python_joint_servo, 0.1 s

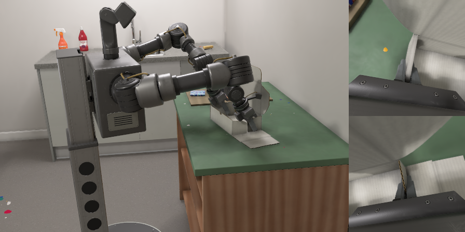R joints 102 19 -111 98 -66 -20 -12, 622 -141 20, 49 0 -87, 0 -100 0, 3. L joints 109 7 -120 101 -62 -17 4, 598 83 30, 51 1 -86, 2 -100 0, 9. Torso joints 645. Base. Camera -155 -1461 652, 28 89 -35, 95 -31 -4
right.servo_j([1.774, 0.329, -1.939, 1.716, -1.144, -0.342, -0.209])
right.gripper.move(0.003)
left.servo_j([1.904, 0.121, -2.099, 1.767, -1.075, -0.291, 0.072])
left.gripper.move(0.009)
torso.move(0.645)
base.move(0.000, 0.000, 0.000)

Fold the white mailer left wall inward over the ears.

right.servo_j([1.750, 0.331, -1.954, 1.705, -1.113, -0.381, -0.232])
right.gripper.move(0.005)
left.servo_j([1.893, 0.094, -2.118, 1.739, -1.091, -0.293, 0.063])
left.gripper.move(0.013)
torso.move(0.642)
